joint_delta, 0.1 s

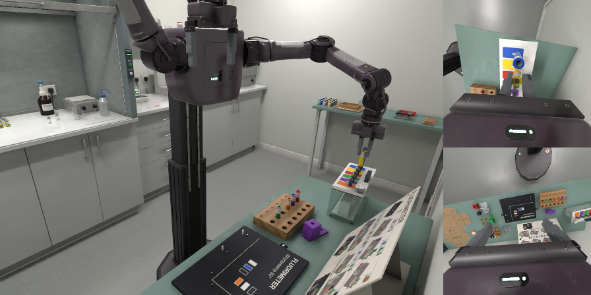R joints -5 147 32 108 -84 59 132, 391 -267 587, 0 0 -100, 0 100 0, 110. L joints 98 44 -120 68 -69 14 35, 573 365 225, 1 0 -100, 98 18 1, 20. Torso joints 928. Base. Camera 904 -711 639, -68 63 -38, 68 74 2

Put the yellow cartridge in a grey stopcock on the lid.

R499501500499500500500500 L497498499497500503499513 B500500500
